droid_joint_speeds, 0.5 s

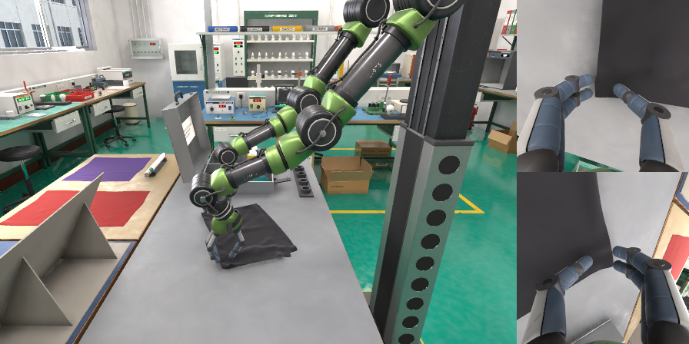R joints -17 30 36 0 -72 0, 646 -46 34, 54 17 -82, 79 23 57, 29, tips 0 -24 146, 12 22 146, -12 22 146. L joints 3 31 36 9 -100 13, 567 226 34, 11 1 -99, -95 -30 -11, 29, tips 0 24 145, 12 -22 146, -12 -22 146. Torso joints 793. Base. Camera 457 1003 634, 1 -92 -39, -100 0 -1

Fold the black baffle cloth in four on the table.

[-0.02, -0.24, 0.70, 0.00, -0.49, 0.02, 0.59, 0.000, -0.019, 0.000, 0.000, 0.021, 0.000, 0.000, 0.021, 0.000, -0.02, -0.28, 0.78, 0.06, -0.38, 0.15, 0.62, 0.000, 0.017, -0.001, 0.000, -0.017, 0.000, 0.000, -0.017, -0.001, 0.000, 0.000, 0.000, 0.000]
